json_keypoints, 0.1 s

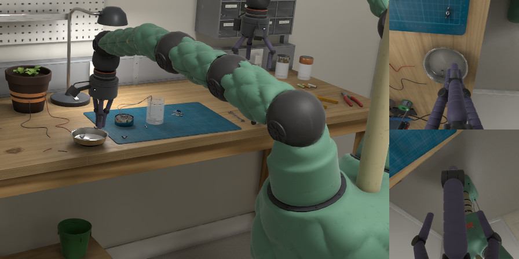R 615 -175 255, 0 0 -100, 0 -100 0, 102. L 770 239 67, 9 1 -100, -89 -44 -8, 3. Camera -836 1050 719, 76 -55 -34, -56 -83 8
{"right": {"points": [615.4, -174.8, 375.0, 615.2, -113.9, 255.0, 615.1, -235.8, 255.0]}, "left": {"points": [759.4, 238.0, 186.4, 759.4, 234.1, 66.0, 779.8, 244.2, 67.8]}}

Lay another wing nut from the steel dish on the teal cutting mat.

{"right": {"points": [615.3, -175.0, 374.9, 615.2, -114.0, 254.9, 615.2, -236.0, 255.0]}, "left": {"points": [759.6, 190.8, 186.4, 762.2, 187.1, 66.1, 780.0, 196.0, 67.9]}}
